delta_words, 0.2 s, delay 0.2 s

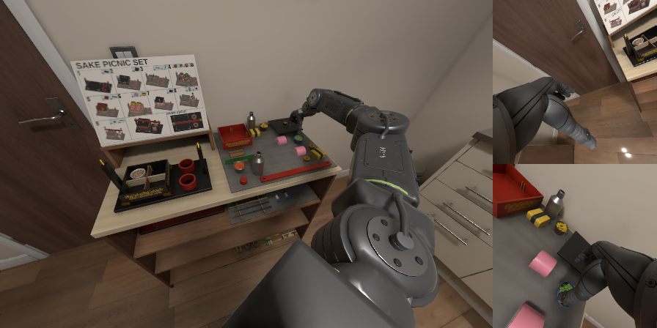R 233 414 708, -1 100 -1, -34 0 94, 42, tips 12 2 104, 12 76 105, 5 37 62, -8 34 55, -18 33 50. L -506 167 -36, 0 100 0, 67 0 -74, 81, tips 13 10 103, 18 -89 104, 3 -90 105, -11 -90 102, -24 -88 86. Base. Head -42 43. Camera 1330, 0 68 73, 100 0 0

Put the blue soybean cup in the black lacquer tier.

R right 41 down 31 away 6 cw 2 tipright 1 open 1t500500500i500500500m500500500r500500500l500500500 L right 0 tipaway 0 B500500500 E501500
